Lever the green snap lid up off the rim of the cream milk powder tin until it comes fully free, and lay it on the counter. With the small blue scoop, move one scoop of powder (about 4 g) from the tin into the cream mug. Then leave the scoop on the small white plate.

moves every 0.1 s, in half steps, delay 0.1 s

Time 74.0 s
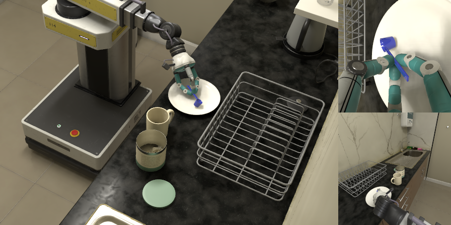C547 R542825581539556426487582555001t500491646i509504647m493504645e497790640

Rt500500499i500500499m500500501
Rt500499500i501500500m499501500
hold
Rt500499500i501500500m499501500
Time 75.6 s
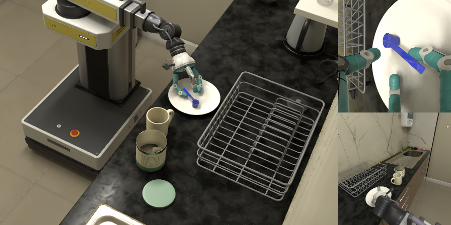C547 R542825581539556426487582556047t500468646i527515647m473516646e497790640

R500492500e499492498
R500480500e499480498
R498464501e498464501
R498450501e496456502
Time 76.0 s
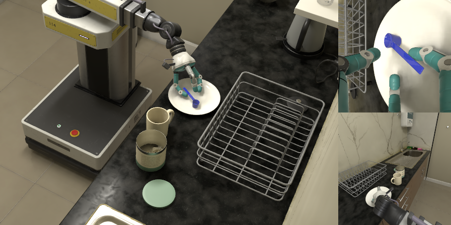C547 R542822581539556426487582555047t500468646i528515647m473516646e497787640

R500438500e496452505
R500438500e497452504
R500442500e498452501
R500444500e498452501
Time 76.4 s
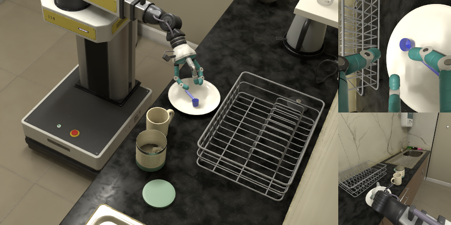C547 R542811581539554426488583554047t500468646i528515647m473516646e497777641

R500448500e500452500
R500446500e498452501
R500446500e498452501
R500446500e498452501
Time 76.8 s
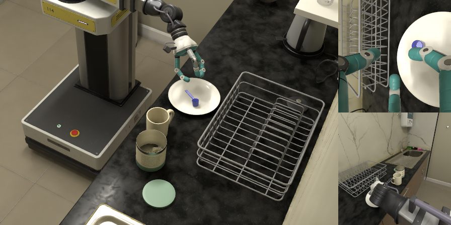C547 R542801581539554426488583554047t500468646i528515647m473516646e497767641

R500450500e499452498
R498458501e500452496
R500474500e501468497
R500490500
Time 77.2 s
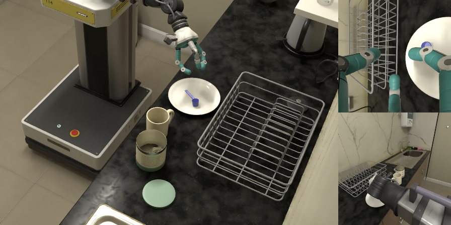C547 R542793581538556426487582555047t500468646i528515647m473516646e497758640

hold
hold
hold
R484510513506500503500t500498500i502501500m498501500
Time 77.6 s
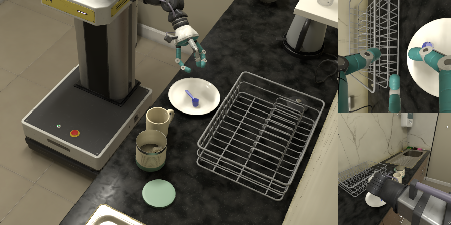C547 R542792581538556426487582555047t500468646i528515647m473516646e497758640

R470520525512500505500t500495500i505503500m495503500
R461524533514500509500t500492500i507505500m492504500
R464524531514500509500t500490500i509506500m490505500
R477516521t500489500i510506500m490506500
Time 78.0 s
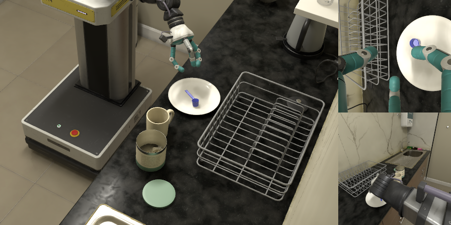C547 R535797587536563431483577562062t500461646i534520647m466519646e492758643

R490506510505500502500t500488500i510506500m490506500
R498502501t500488500i511506500m490506500
Rt500490500i509505500m491505500
hold
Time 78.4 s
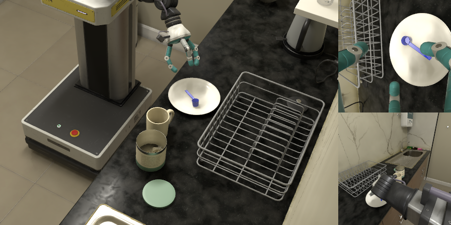C547 R534798588535565433483575563089t500446647i546526647m455526646e491758643

hold
hold
hold
hold
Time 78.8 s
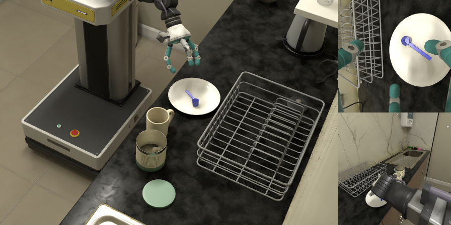C547 R534798588535565433483575563095t500444647i548528647m452528646e491758643

hold
hold
hold
hold
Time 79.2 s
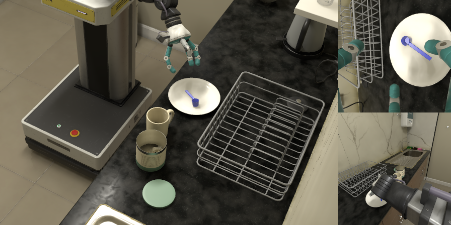C547 R534798588535565433483575563095t500444646i548528647m452528646e491758643

done
